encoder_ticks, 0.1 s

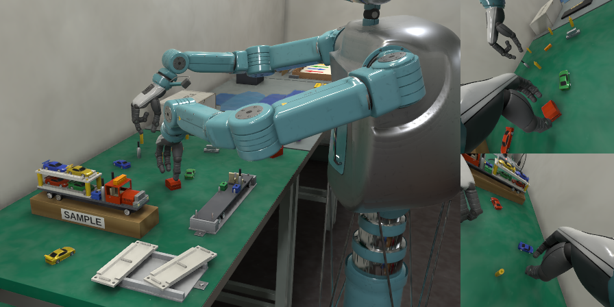R joints 79 32 -64 66 68 -59 1, 676 -207 103, -1 1 -100, 89 46 0, 12, tips 15 28 125, 15 66 126, 7 44 74. L joints 81 17 -83 74 72 -49 1, 579 -14 48, 0 0 -100, -55 83 0, 49, tips 15 -15 125, 24 -79 125, 6 -79 125. Torso joints 264. Base. Camera 384 1257 589, 3 -93 -36, -100 -3 1
2945,2415,1322,2797,2822,1377,2065,12,15,28,125,15,66,126,7,44,74,2964,2236,1102,2891,2865,1486,2056,49,15,-15,125,24,-79,125,6,-79,125,264,0,0,2048

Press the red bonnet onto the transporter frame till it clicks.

2953,2380,1311,2720,2726,1395,2202,12,16,27,125,15,65,126,7,43,73,2964,2236,1102,2892,2865,1486,2056,50,15,-15,125,24,-79,125,6,-79,125,264,0,0,2048
